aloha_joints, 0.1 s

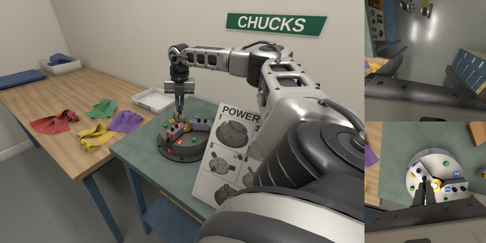R joints 99 70 -105 67 -85 85 52, 459 -532 1008, 1 -1 -100, -82 -57 -1, 5. L joints 154 38 -118 95 138 -102 50, 357 188 1307, 0 0 -100, 0 100 0, 110. Torso joints 470. Base. Head -53 36. Camera 93 -70 1359, 49 -65 -58, -79 -61 0
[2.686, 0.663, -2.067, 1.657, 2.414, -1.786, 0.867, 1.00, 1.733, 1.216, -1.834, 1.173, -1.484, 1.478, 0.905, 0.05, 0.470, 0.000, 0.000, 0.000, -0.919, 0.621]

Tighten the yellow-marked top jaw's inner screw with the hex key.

[2.686, 0.663, -2.067, 1.656, 2.414, -1.787, 0.867, 1.00, 1.731, 1.212, -1.832, 1.171, -1.486, 1.478, 0.974, 0.00, 0.470, 0.000, 0.000, 0.000, -0.918, 0.620]
